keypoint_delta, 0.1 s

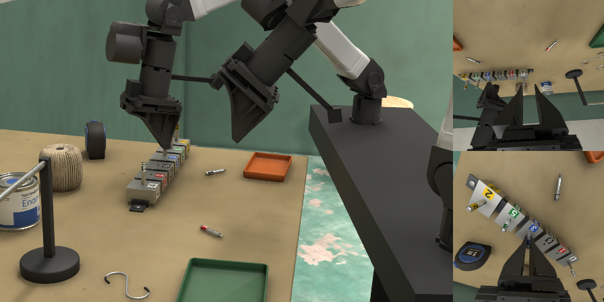R -99 402 1221, -15 99 -7, 46 0 -89, 7. L 35 317 1025, -63 78 8, -12 0 -99, 24. Camera 461, 1 32 95, 100 -4 0

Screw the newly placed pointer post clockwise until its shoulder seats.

R502500491507500513485500520 L500500500
